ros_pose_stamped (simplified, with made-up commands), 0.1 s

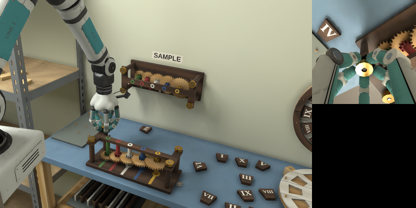R 508 -162 123, 0 0 -100, -98 22 0, 28, tips 0 -21 147, 20 -7 147, 14 18 146, -12 18 147, -20 -7 146. Base. Camera -422 -462 688, 90 10 -43, 14 -99 6
pose: {position: {x: 0.5079, y: -0.1622, z: 0.1229}, orientation: {x: 0.626, y: -0.780, z: 0.001, w: 0.000}}
gripper: {position: 0.0275}
thumb: {thumb_x: 0.0000, thumb_y: -0.0214, thumb_z: 0.1472}
index: {index_x: 0.0195, index_y: -0.0067, index_z: 0.1465}
middle: {middle_x: 0.0135, middle_y: 0.0179, middle_z: 0.1463}
ring: {ring_x: -0.0123, ring_y: 0.0177, ring_z: 0.1467}
little: {little_x: -0.0201, little_y: -0.0065, little_z: 0.1460}
base: {forward: 0.0000, left: 0.0000, turn_left: 0.000}

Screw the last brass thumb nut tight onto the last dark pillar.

pose: {position: {x: 0.5075, y: -0.1620, z: 0.1220}, orientation: {x: 0.626, y: -0.780, z: 0.001, w: 0.000}}
gripper: {position: 0.0408}
thumb: {thumb_x: 0.0000, thumb_y: -0.0277, thumb_z: 0.1462}
index: {index_x: 0.0276, index_y: -0.0087, index_z: 0.1465}
middle: {middle_x: 0.0173, middle_y: 0.0235, middle_z: 0.1463}
ring: {ring_x: -0.0160, ring_y: 0.0223, ring_z: 0.1459}
little: {little_x: -0.0265, little_y: -0.0083, little_z: 0.1461}
base: {forward: -0.0001, left: 0.0002, turn_left: 0.000}
